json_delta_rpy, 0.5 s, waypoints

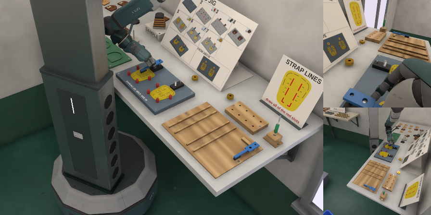R 113 -226 875, 45 -28 -85, -50 -86 2, 8, tips 15 31 124, 15 62 125, 7 45 62. Base. Camera -1066 -791 1823, 68 30 -67, 41 -91 2

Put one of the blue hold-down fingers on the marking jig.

{"arm": {"position": {"x": 0.0, "y": 0.2, "z": -6.8}, "rotation": {"roll": 0.0, "pitch": 0.1, "yaw": 0.0}, "grip": 0.00, "thumb": {"thumb_x": 1.3, "thumb_y": 15.4, "thumb_z": -4.0}, "index": {"index_x": 2.3, "index_y": -15.0, "index_z": -5.0}, "middle": {"middle_x": 0.0, "middle_y": 0.0, "middle_z": -0.1}}, "base": {"forward": 0.2, "left": 0.0, "turn_left": 0.0}}
